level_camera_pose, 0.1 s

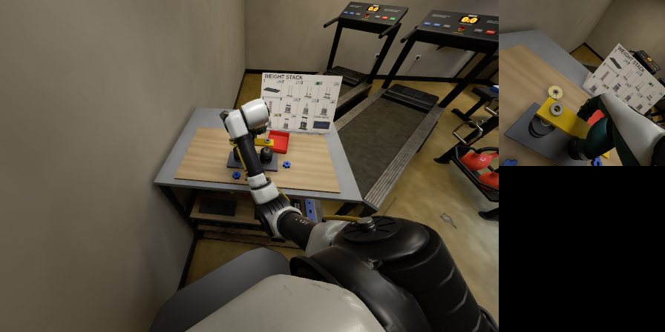R 17 471 541, 0 100 0, 11 0 99, 34, tips 14 23 124, 24 72 125, 7 72 125, -10 42 56, -22 42 51. Base. Head -28 49. Camera 1506, 0 77 64, 100 0 0
R504618385500600500511500599034t500500500i500500500m500500500r500500500l500500500 B500500500 E500500

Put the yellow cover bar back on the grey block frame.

R505618385500600500511500599019t504529491i498485496m499485495
